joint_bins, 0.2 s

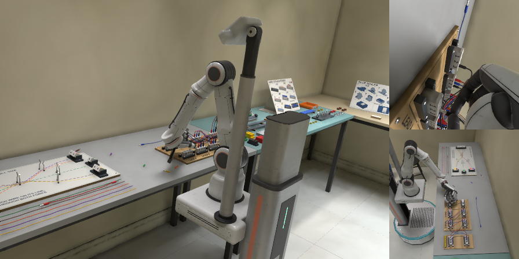R joints -5 11 143 -125 77 54, 469 -224 76, -18 -92 -36, 98 -19 -1, 0, tips 25 55 154, 27 76 157, 9 64 88, -14 61 79, -32 59 72. Torso joints 414. Base. Camera -766 1263 785, 61 -73 -31, -74 -66 12

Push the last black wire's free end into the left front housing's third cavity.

128 129 128 127 128 129 0 128 128 128 128 128 128 128 128 128 128 128 128 128 128 128 128 128 128 128
